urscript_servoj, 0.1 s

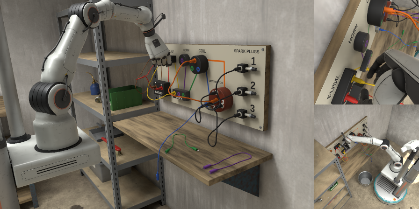R joints -27 31 65 -31 74 114, 767 341 1128, 45 60 -66, 6 -76 -65, 18, tips 24 39 155, 24 95 157, 9 62 100, -14 57 92, -30 56 81. Torso joints 513. Base. Camera -117 -1049 1315, 49 83 -26, 85 -52 -7
servoj([-0.4749, 0.5382, 1.1307, -0.5404, 1.2936, 1.9863])
rq_move(221)
set_thumb([0.024, 0.039, 0.155])
set_index([0.024, 0.095, 0.157])
set_middle([0.009, 0.062, 0.100])
set_ring([-0.014, 0.057, 0.092])
set_little([-0.030, 0.056, 0.081])
set_torso([0.513])
set_base([0.000, 0.000, 0.0000])

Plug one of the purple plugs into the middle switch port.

servoj([-0.4750, 0.5327, 1.1354, -0.5394, 1.2965, 1.9811])
rq_move(223)
set_index([0.024, 0.093, 0.157])
set_middle([0.008, 0.062, 0.106])
set_ring([-0.014, 0.057, 0.093])
set_little([-0.030, 0.056, 0.082])
set_base([0.000, 0.000, 0.0010])
